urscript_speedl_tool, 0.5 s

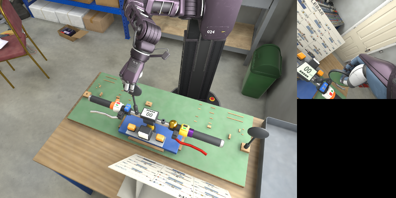R -86 539 451, -22 97 10, -44 -1 -90, 9, tips 12 27 105, 19 48 106, 5 49 105, -9 36 47, -18 35 43. Base. Camera 1725, -4 80 59, 100 5 0

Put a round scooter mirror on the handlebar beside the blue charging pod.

speedl(in_tool([0.004, 0.001, 0.012, 0.00, 0.00, 0.00]), a=5)
rq_move(255)
set_thumb([0.000, 0.000, 0.000])
set_index([0.000, 0.000, 0.000])
set_middle([0.000, 0.000, 0.000])
set_ring([0.000, 0.000, 0.000])
set_little([0.000, 0.000, 0.000])
set_base([0.000, 0.000, 0.000])
